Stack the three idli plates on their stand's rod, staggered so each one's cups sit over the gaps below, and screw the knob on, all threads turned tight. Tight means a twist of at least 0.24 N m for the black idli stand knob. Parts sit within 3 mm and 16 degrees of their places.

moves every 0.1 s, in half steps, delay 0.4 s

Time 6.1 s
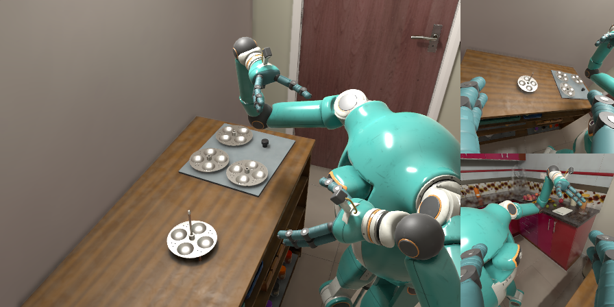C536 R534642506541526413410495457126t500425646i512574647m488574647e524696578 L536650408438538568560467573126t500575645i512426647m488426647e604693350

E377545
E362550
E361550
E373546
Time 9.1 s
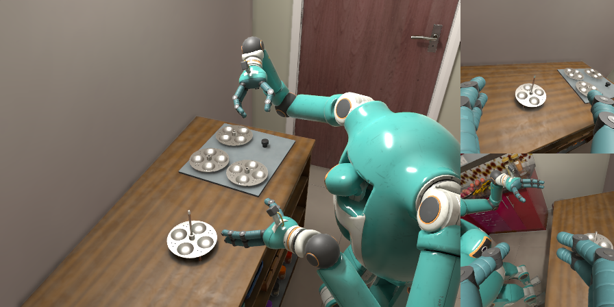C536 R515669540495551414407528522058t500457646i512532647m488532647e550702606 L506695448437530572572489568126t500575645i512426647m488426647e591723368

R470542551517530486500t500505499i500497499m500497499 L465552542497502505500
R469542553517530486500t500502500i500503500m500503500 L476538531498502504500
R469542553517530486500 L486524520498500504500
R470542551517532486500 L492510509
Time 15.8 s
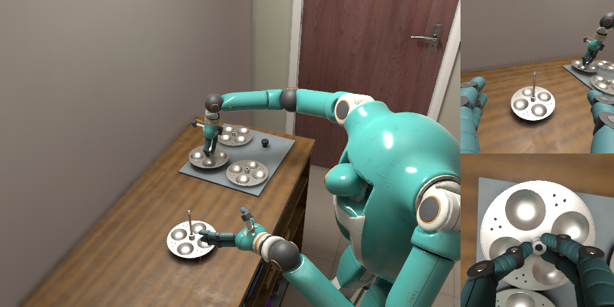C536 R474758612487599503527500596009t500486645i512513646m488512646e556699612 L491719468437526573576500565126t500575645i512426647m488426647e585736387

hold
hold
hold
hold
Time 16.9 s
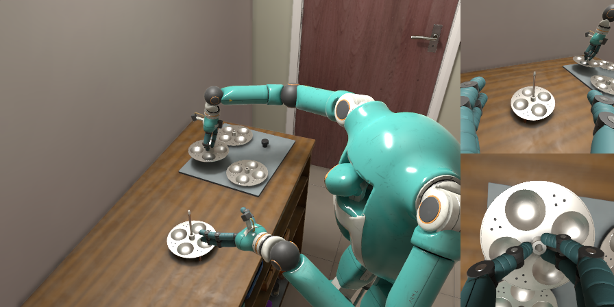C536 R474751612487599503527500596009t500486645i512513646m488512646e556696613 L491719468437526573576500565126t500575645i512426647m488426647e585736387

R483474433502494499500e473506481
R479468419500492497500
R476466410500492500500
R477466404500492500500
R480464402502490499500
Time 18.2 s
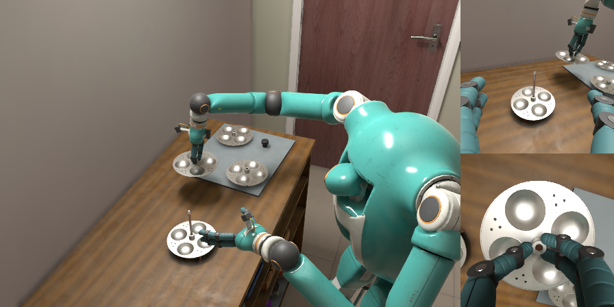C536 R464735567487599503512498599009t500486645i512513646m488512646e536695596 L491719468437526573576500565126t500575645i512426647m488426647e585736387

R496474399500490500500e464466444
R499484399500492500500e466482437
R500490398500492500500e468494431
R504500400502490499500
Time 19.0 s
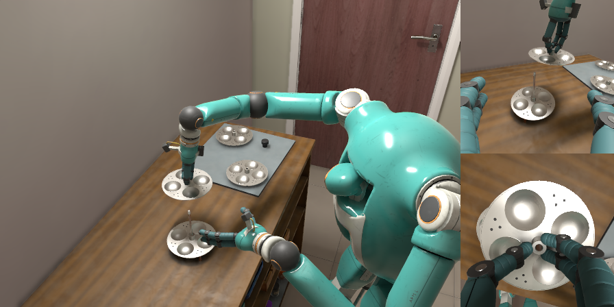C536 R462724522488599503499497600009t500486645i512513646m488512646e518683572 L491719468437526573576500565126t500575645i512426647m488426647e585736387

R503502469
R501500483
hold
hold
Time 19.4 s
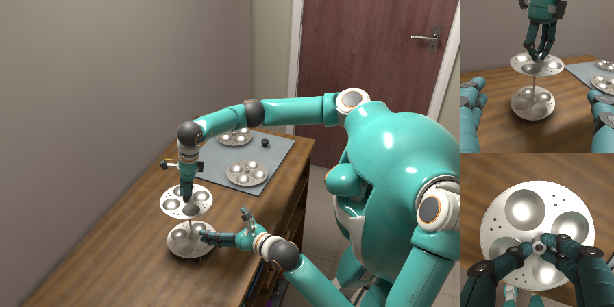C536 R462724503488599503492496600009t500486645i512513646m488512646e514683558 L491719468437526573576500565126t500575645i512426647m488426647e585736387

hold
R507504505
R511510507500500497500
R508512506
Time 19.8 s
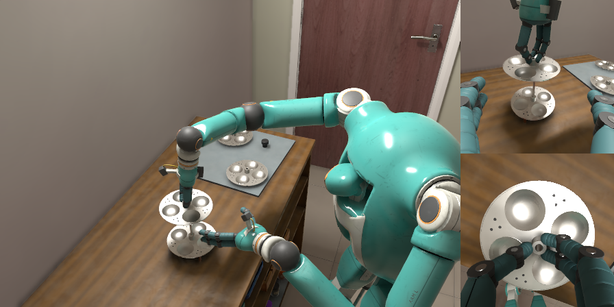C536 R462725499488599502491496599009t500486645i512513646m488512646e514683555 L491719468437526573576500565126t500575645i512426647m488426647e585736387

R503512503
R500510500
R500506500
R500506500
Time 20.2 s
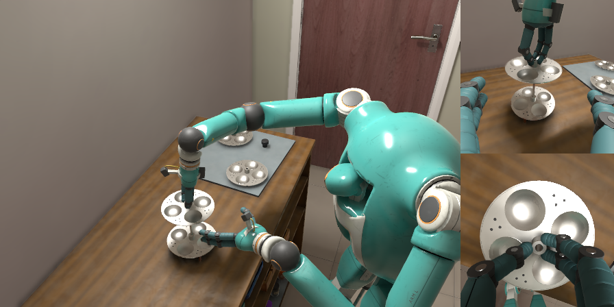C536 R464726500489599503491496599009t500486645i512513646m488512646e514684556 L491719468437526573576500565126t500575645i512426647m488426647e585736387

R500506500
R500506500
R500506500
hold
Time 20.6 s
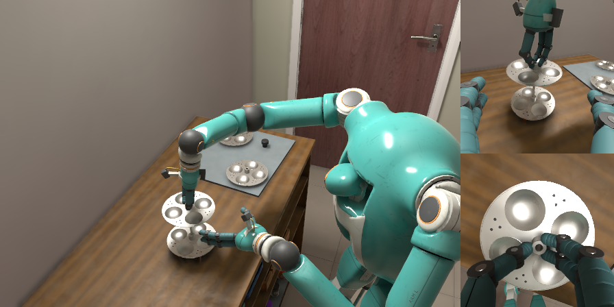C536 R464728500489599503491496599009t500486645i512513646m488512646e514685556 L491719468437526573576500565126t500575645i512426647m488426647e585736387

hold
hold
R500522500
R500544500
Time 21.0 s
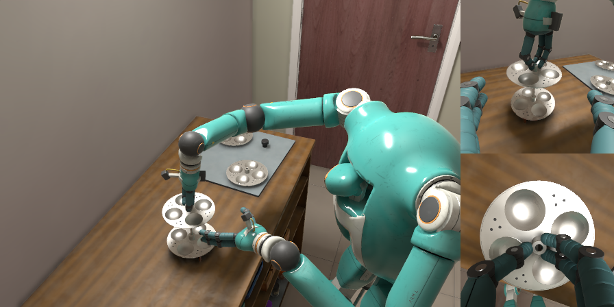C536 R464730500490599503491496599009t500486645i512513646m488512646e514686556 L491719468437526573576500565126t500575645i512426647m488426647e585736387

R498558501
R497562500
R500566500
R500562500e510536497
R500550500
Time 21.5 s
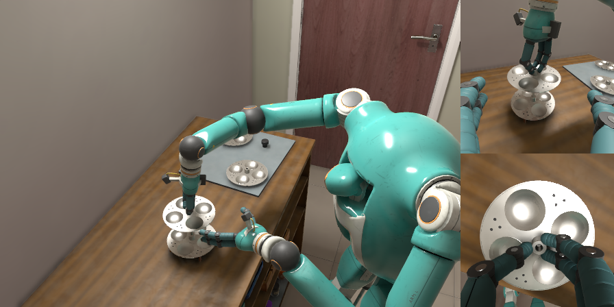C536 R464735500490599503491496599009t500486645i512513646m488512646e515688557 L491719468437526573576500565126t500575645i512426647m488426647e585736387

R500538500t500510496i500490496
R498526501
R500516500
R500506500
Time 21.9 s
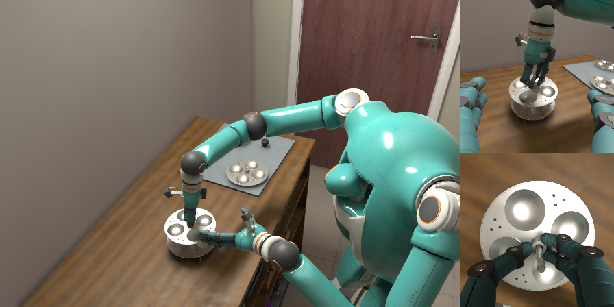C536 R464748500490599503491496600009t500486645i512513646m488512646e517695556 L491719468437526573576500565126t500575645i512426647m488426647e585736387

hold
hold
Rt500505498i500495498m500496498
Rt500499500i500499500m500499500 L500500500
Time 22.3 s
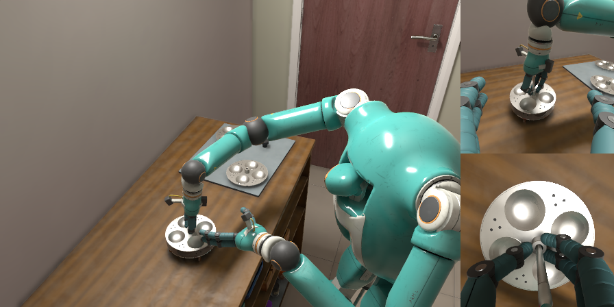C536 R464755500489599502491497600009t500486645i512512646m488512646e517698556 L491719468437526573576500565126t500575645i512426647m488426647e585736387

Rt500498500i500502500m500502500
R500500500t500497500i500503500m500503500
Rt500497500i500504500m500504500
R502492499t500492500i500509500m500510500
R504476499t500487500i500514500m500515500
R508462501
R521464503498500507500
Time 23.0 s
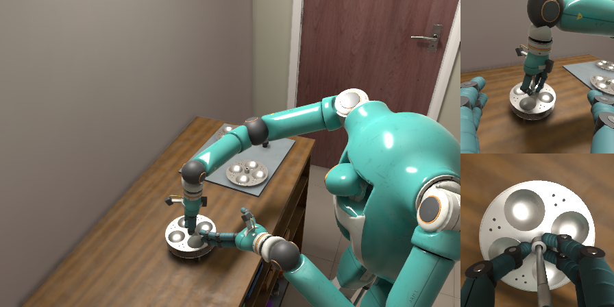C536 R464755500490599502491497600013t500484645i512514646m488514646e517698556 L491719468437526573576500565126t500575645i512426647m488426647e585736387

R538474505496500514500
R555484509495500522500
R567486514495502528500
R567492533495508525500
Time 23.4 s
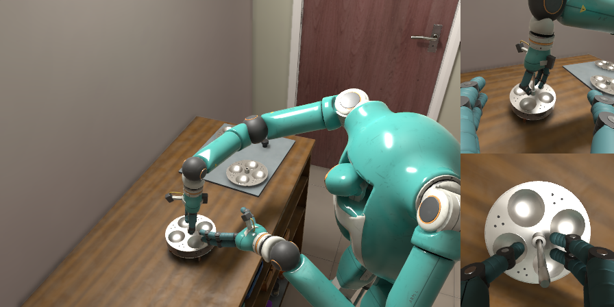C536 R465750500489599502491497600036t500473645i512526646m488526646e517696557 L491719468437526573576500565126t500575645i512426647m488426647e585736387

R557498552496516519500t500499500e538518570
R542506575499524514500
R531512589501530510500
R527514597501534507500
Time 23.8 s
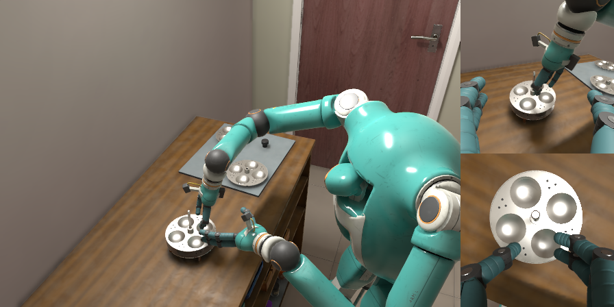C536 R476745502473596499492498600042t500470645i512529646m488529646e521698570 L491719468437526573576500565126t500575645i512426647m488426647e585736387

R526512599500534506500
R526510599500532503500
R529510599500532500500
R531508599499534498500
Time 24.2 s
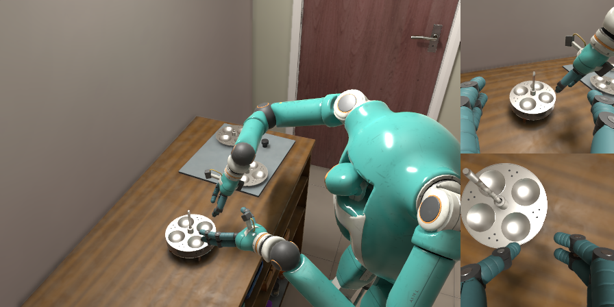C536 R485746518461592504509500600043t500470645i512529646m488529646e530700586 L491719468437526573576500565126t500575645i512426647m488426647e585736387

R533508598499532496500
R533508595496532493500
R535510594494532492500
R535510591492530491500
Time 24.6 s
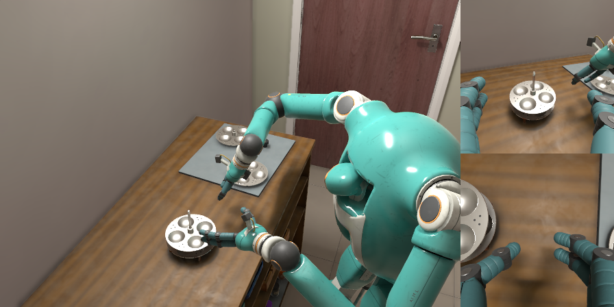C536 R491748540461591514534500594043t500469645i512529646m488529646e541698601 L491719468437526573576500565126t500575645i512426647m488426647e585736387

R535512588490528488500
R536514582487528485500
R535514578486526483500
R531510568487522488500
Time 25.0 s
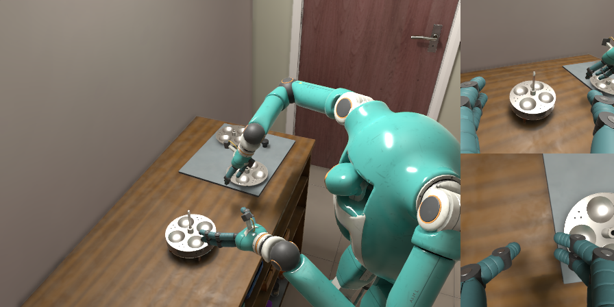C536 R499750561469593520556501583043t500469645i512529646m488529646e554689614 L491719468437526573576500565126t500575645i512426647m488426647e585736387

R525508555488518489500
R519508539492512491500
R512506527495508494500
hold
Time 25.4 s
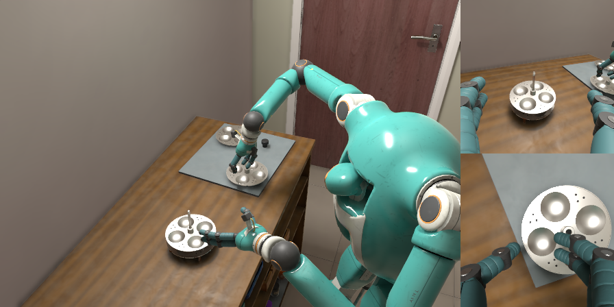C536 R507753579483597517572501569043t500469645i512529646m488529646e567674621 L491719468437526573576500565126t500575645i512426647m488426647e585736387

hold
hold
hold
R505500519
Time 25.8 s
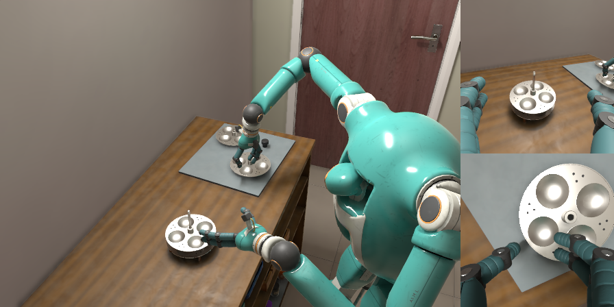C536 R512755588491599511579500561043t500469645i512529646m488530646e571664622 L491719468437526573576500565126t500575645i512426647m488426647e585736387

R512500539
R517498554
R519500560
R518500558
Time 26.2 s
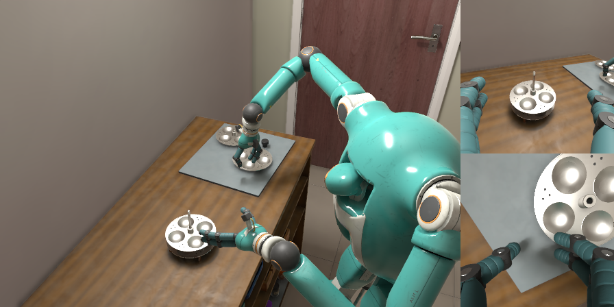C536 R512755589491599511579500561043t500469645i512529646m488530646e571663622 L491719468437526573576500565126t500575645i512426647m488426647e585736387

R516500550
R511498538
R507498523
R502498512
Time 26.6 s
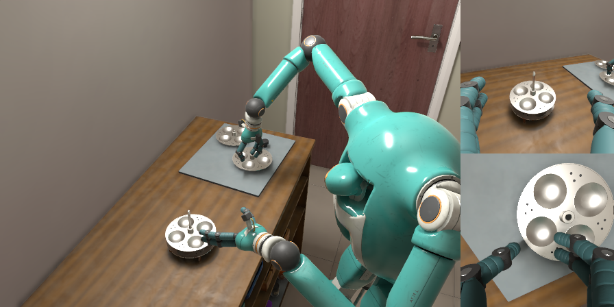C536 R516755599491599511579500561043t500469645i512529646m488529646e573650619 L491719468437526573576500565126t500575645i512426647m488426647e585736387

R501500504
hold
R500500500501500502500
hold
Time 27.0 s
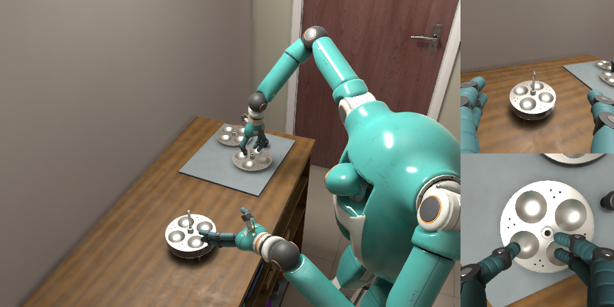C536 R518754607491599511579500561043t500469645i512529646m488530646e573643616 L491719468437526573576500565126t500575645i512426647m488426647e585736387

hold
R502512506t500503500i500496500m500497500
R506524513t500504500i500495500m500496500
R504528515
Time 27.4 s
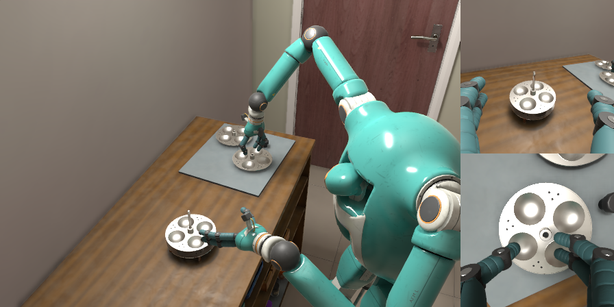C536 R518754608491599511579500561043t500469645i512529646m488530646e573642616 L491719468437526573576500565126t500575645i512426647m488426647e585736387

R503526510t500504500i500495500m500496500
R504522507i500496500m500496500
R501518504t500503500i500496500m500496500
R498512501t500503500i500496500m500496500
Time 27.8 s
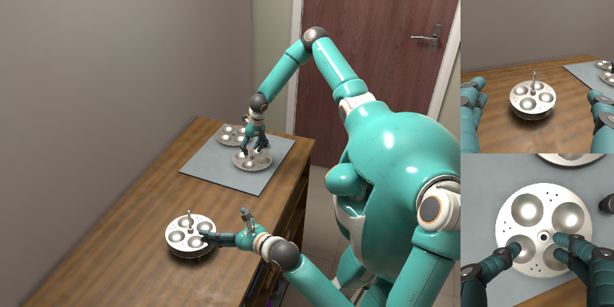C536 R519757609491599511580500561039t500471645i512527646m488528646e573644617 L491719468437526573576500565126t500575645i512426647m488426647e585736387

R500508500t500503500i500496500m500496500
R500504500t500503500i500496500m500496500
Rt500503500i500496500m500496500
Rt500503500i500496500m500496500
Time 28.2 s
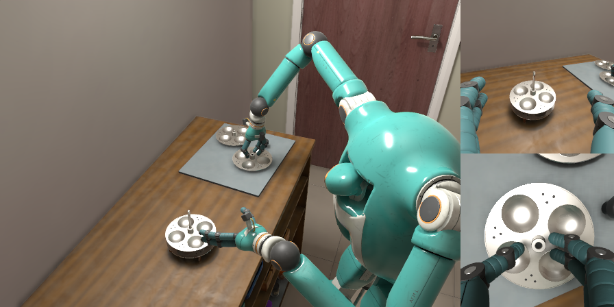C536 R519762611491599511580500561030t500475645i512522646m488523646e573649619 L491719468437526573576500565126t500575645i512426647m488426647e585736387

Rt500503501i500496501m500496501
Rt500503500i500496500m500496500
Rt500504501i500495500m500496500
Rt500504500i500494499m500495500
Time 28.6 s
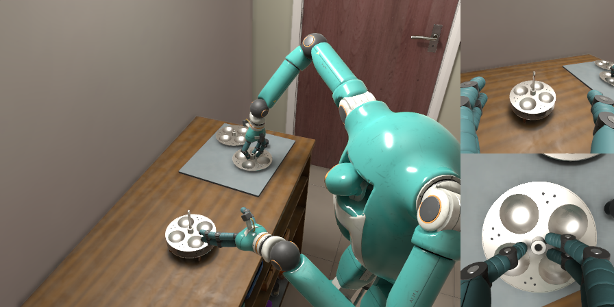C536 R519763611491599511579500561022t500479645i512518646m488519646e574650619 L491719468437526573576500565126t500575645i512426647m488426647e585736387

Rt500504500i500497500m500495500
Rt500499500i500500499m500495500
Rt500504499i500497499m500498499
R500496500t500509496i500493497m500495497
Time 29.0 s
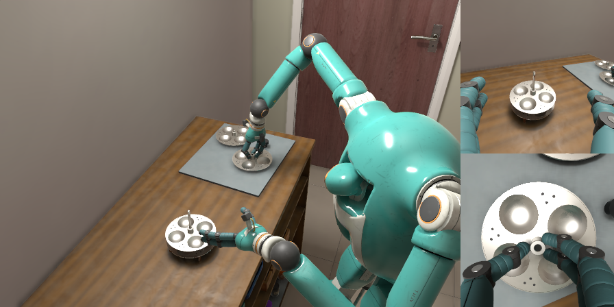C536 R519763611491599511580500561015t500482645i512513647m488515646e574650619 L491719468437526573576500565126t500575645i512426647m488426647e585736387

R500490500t500511496i500492497m500495497
R500480500
R500470500m500494498
R500462500
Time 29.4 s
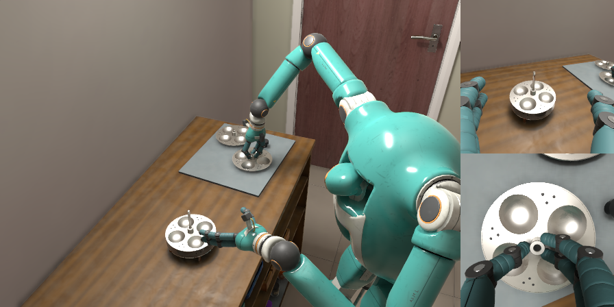C536 R519763611491599511580500561012t500483646i512512647m488512647e574650619 L491719468437526573576500565126t500575645i512426647m488426647e585736387

R500460500t500509496i500492497m500492497
R500464500t500511496i500491497m500491497
R500472500t500512495i500490496m500490496
R500486500
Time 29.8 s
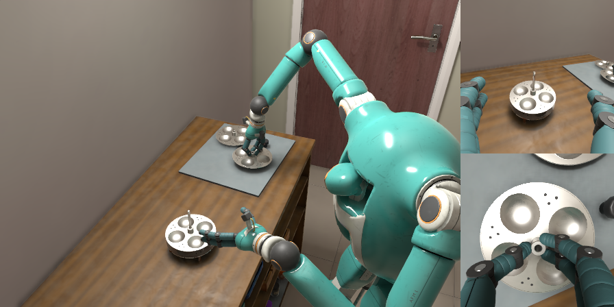C536 R519759611491599511579500561009t500485645i512511646m488512646e573645617 L491719468437526573576500565126t500575645i512426647m488426647e585736387

hold
hold
hold
R483492486500494500500
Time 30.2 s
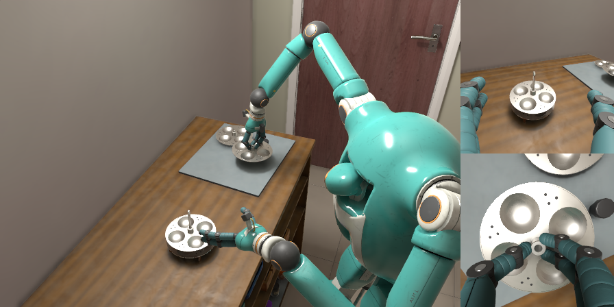C536 R519751611491599511579500561009t500485645i512511646m488511646e573637613 L491719468437526573576500565126t500575645i512426647m488426647e585736387

R466486469500484500500
R449482452502476499500
R438480439502470499500
R432476435500468500500
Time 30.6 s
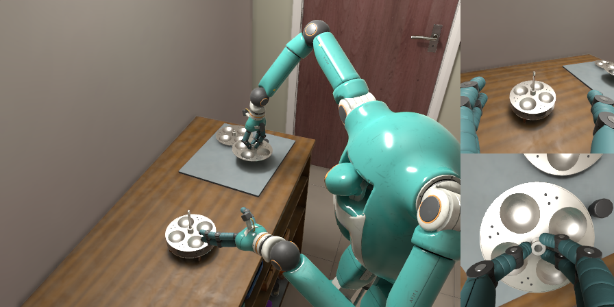C536 R519751611491599511579500561009t500485645i512511646m488511646e573637613 L491719468437526573576500565126t500575645i512426647m488426647e585736387

R430474433500466500500
R434474428502466499500
R436472421503464500500
R440472417501464502500
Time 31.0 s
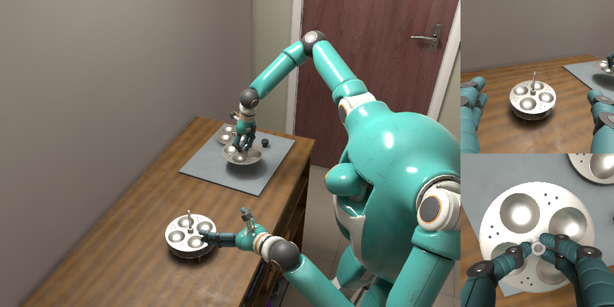C536 R507747600490599510566499575009t500485645i512511646m488511646e573648618 L491719468437526573576500565126t500575645i512426647m488426647e585736387

R445472413500466500500
R449474412502466499500
R451474413503466500500
R454472411501466502500
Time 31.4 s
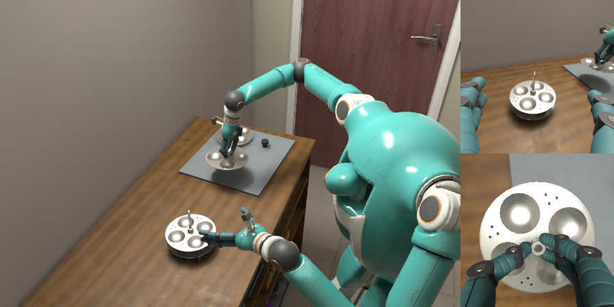C536 R492741584487599507543499590009t500485645i512511646m488511646e564674620 L491719468437526573576500565126t500575645i512426647m488426647e585736387

R461472410500466500500
R464472410500464500500
R466474411501464502500
R471474410501464502500
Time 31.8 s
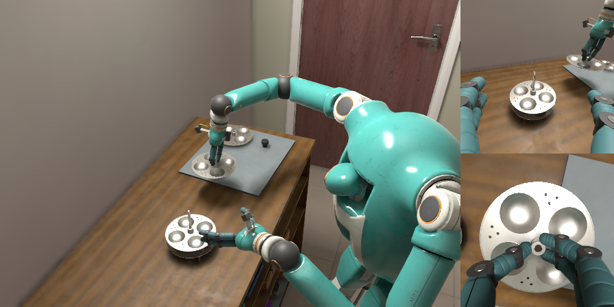C536 R481735564486599504518498598009t500485645i512511646m488511646e548685610 L491719468437526573576500565126t500575645i512426647m488426647e585736387

R474476410500466500500
R476480410500466500500
R479486413501464502500
R482492416501464502500
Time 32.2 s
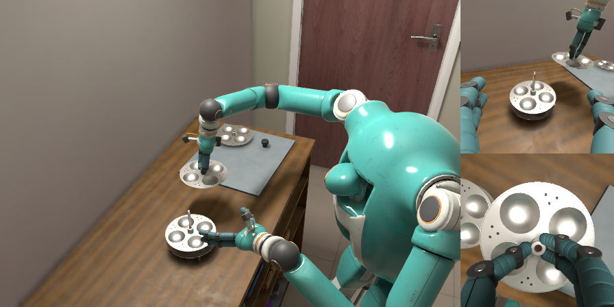C536 R473729544485599501491498600009t500485645i512511646m488511646e534687597 L491719468437526573576500565126t500575645i512426647m488426647e585736387

R484496419500464500500
R487500422500464500500
R489504425500466500500
R490506435501472502500
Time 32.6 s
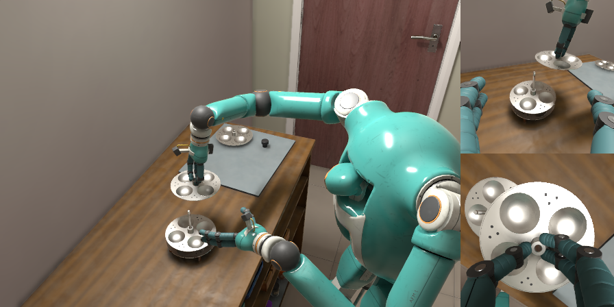C536 R468726525485599497465497593009t500485645i512511646m488511646e524686583 L491719468437526573576500565126t500575645i512426647m488426647e585736387

R492504447501476502500
R495502463500482500500
R496502477500490500500
R498500491500496500500
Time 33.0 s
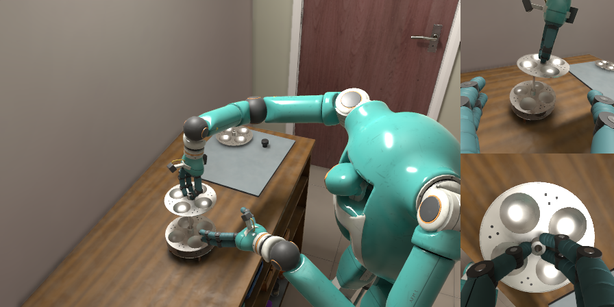C536 R465726508487599494441498581009t500485645i512511646m488511646e518686569 L491719468437526573576500565126t500575645i512426647m488426647e585736387

R500500497
hold
hold
R501502502
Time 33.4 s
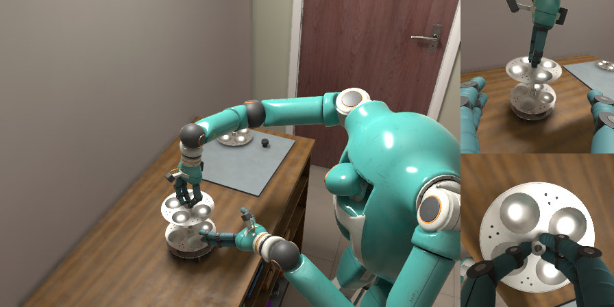C536 R464727500488599493432497574009t500485645i512511646m488511646e516685562 L491719468437526573576500565126t500575645i512426647m488426647e585736387

R501504502502500499500
R501506502
R500506500
R500506500
R500506500
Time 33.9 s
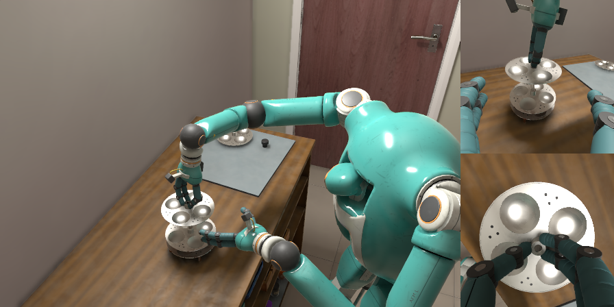C536 R464727500488599493432497574009t500485645i512511646m488511646e516685562 L491719468437526573576500565126t500575645i512426647m488426647e585736387

R500506500
R500506500
hold
hold
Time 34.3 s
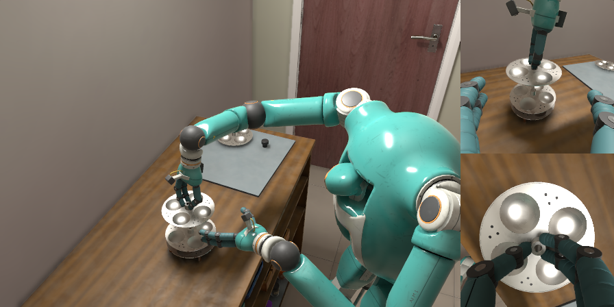C536 R464728500488599493432497574009t500485645i512511646m488511646e516685561 L491719468437526573576500565126t500575645i512426647m488426647e585736387

hold
hold
R500520500
R500544500e506530500
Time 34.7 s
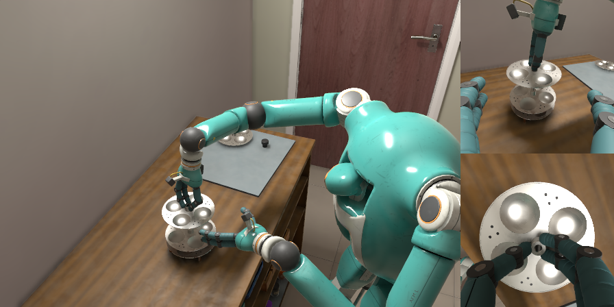C536 R464730501488599493432497574009t500485645i512511646m488511646e516686561 L491719468437526573576500565126t500575645i512426647m488426647e585736387

R500558500
R498558501
R498548501
R500538500
R500526500
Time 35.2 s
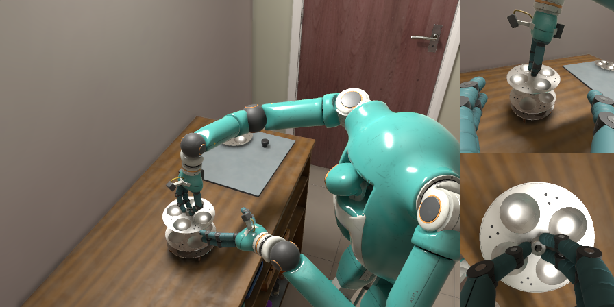C536 R464736500489599493432497574009t500485645i512511646m488511646e516689561 L491719468437526573576500565126t500575645i512426647m488426647e585736387

R500516500
R500506500
Rt500511496i500491497m500489496
hold
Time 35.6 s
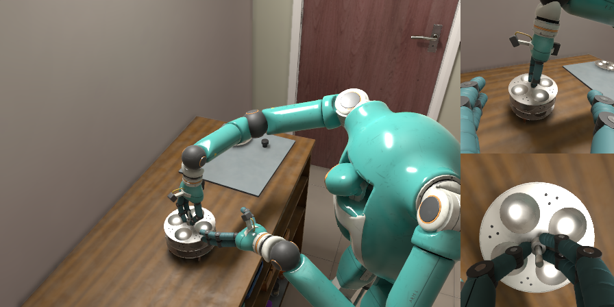C536 R464746501489599493432497574008t500485645i512511646m488511646e518694561 L491719468437526573576500565126t500575645i512426647m488426647e585736387

hold
Rt500506498i500495498m500495498
Rt500501500i500500499m500501500
R500500500t500499500i500502500m500502500
Rt500497500i500503500m500503500
R500498500t500496500i500504500m500504500
R500494500t500492500i500510500m500509500
R503476503t500486500i500517500m500515500
R508462506498500501500t500489500i500514500
